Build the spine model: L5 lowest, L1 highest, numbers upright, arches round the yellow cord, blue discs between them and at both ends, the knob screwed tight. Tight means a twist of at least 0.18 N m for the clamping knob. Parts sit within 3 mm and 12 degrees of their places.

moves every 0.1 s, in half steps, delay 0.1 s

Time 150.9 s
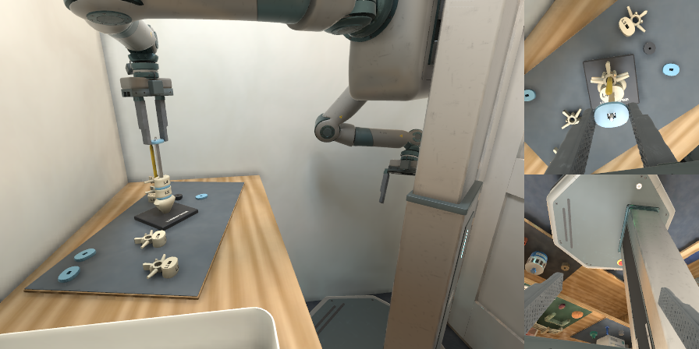C518 R628608477470585457570488429128e567538521 L422535439500600500554500584046e445461358

hold
L503498500
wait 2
L503510500
L503524500
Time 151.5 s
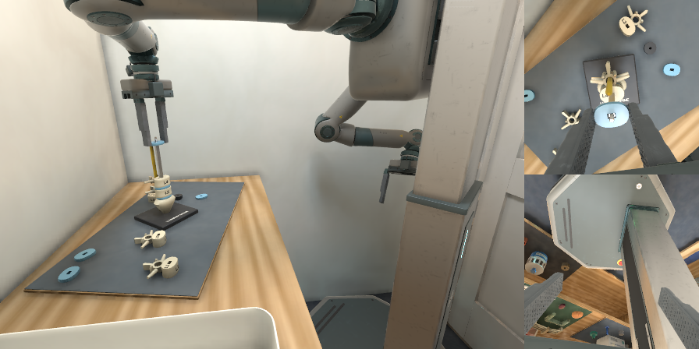C518 R628608477470585457570488429128e567538521 L422536439500600500554500584046e445461358

L503546500e499510504
L503564500e497514508
L503578500e496516513
L503584500
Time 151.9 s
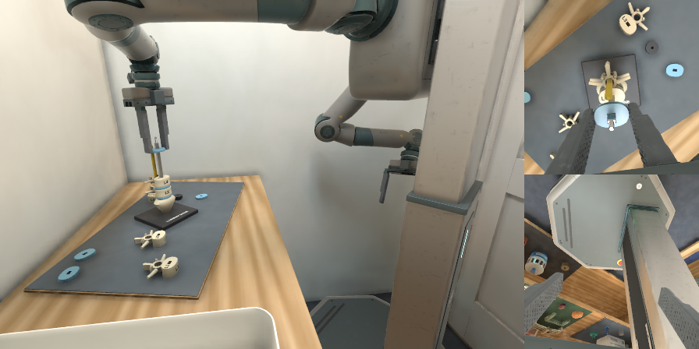C518 R628608477470585457570488429128e567538521 L422545439500600499554500584046e445463359

L503576500
L503566500
L503550500
L503536500501500501514
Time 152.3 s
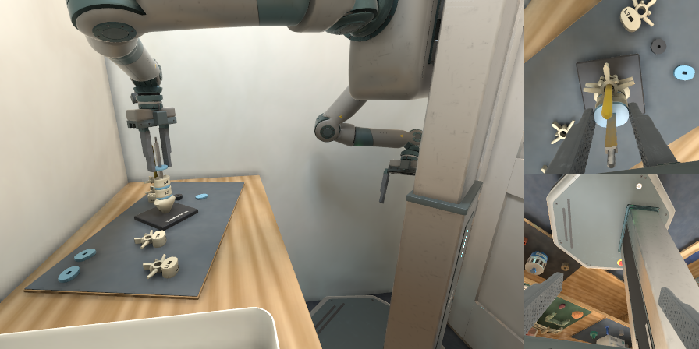C518 R628608477470585457570488429128e567538521 L422558439500600499554500584046e444467361

L503518500
hold
L503500500
hold
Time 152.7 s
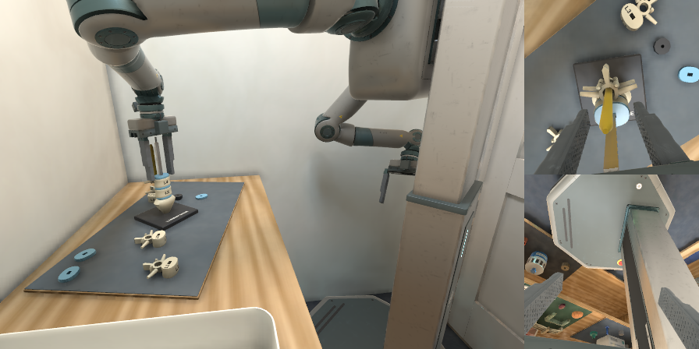C518 R628608477470585457570488429128e567538521 L422561439500600500554500584060e444468361

hold
L517494492
L527490484500502500500
L521482490499512499500
L501476501497524497500
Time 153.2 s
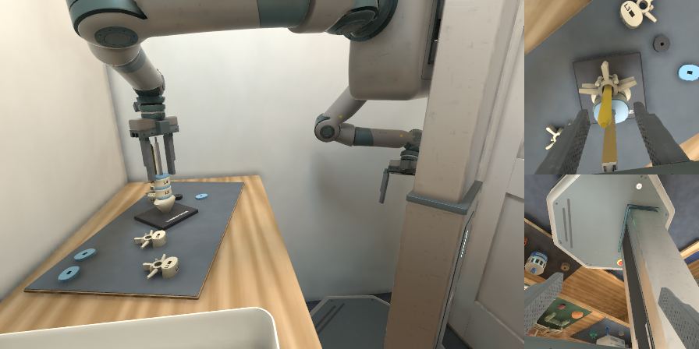C518 R628608477470585457570488429128e567538521 L424561438500600500554500584060e445468359

L473474524497536494500
L452478542494542494500
L446484551493544493500
L452488556494544494500
